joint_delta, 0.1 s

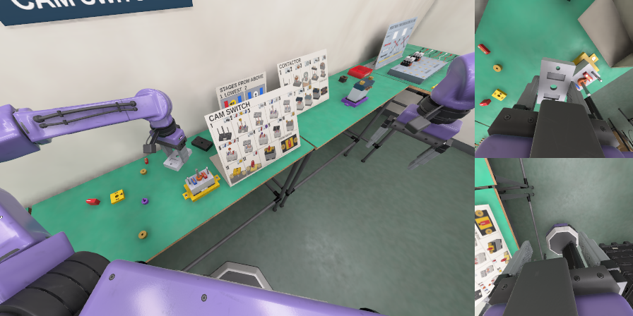R joints 149 60 44 97 77 118 -153, 480 -360 258, 0 0 -100, -64 -76 0, 94. L joints 141 60 42 113 -41 -95 58, 457 289 144, 0 0 -100, -20 -98 0, 56. Torso joints 725. Base. Camera 126 13 586, 63 10 -77, 16 -99 0

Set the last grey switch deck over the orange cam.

L476459575554532494341490 B500500500
